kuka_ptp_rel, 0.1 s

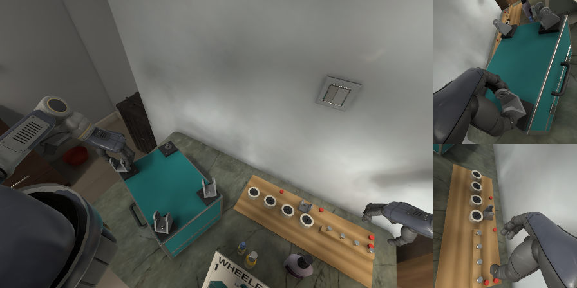R joints 82 73 -99 87 102 -54 -53, 458 -346 203, 0 -1 -100, 66 75 0, 57, tips 15 11 125, 23 82 126, 6 83 125, -10 40 66, -21 39 60. L joints 93 78 -90 70 116 -87 -94, 362 483 252, 1 -1 -100, -35 94 -1, 35, tips 15 -19 124, 24 -70 125, 6 -70 125, -10 -42 56, -22 -42 51. Torso joints 670. Base. Camera 107 29 781, 63 24 -74, 36 -93 0

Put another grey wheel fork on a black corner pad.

R: GRIP(56.8)
L: PTP_REL {A1 -0.16, A2 -0.25, A3 -0.13, A4 -0.32, A5 -0.14, A6 0.06, A7 0.10}
L: GRIP(20.7)
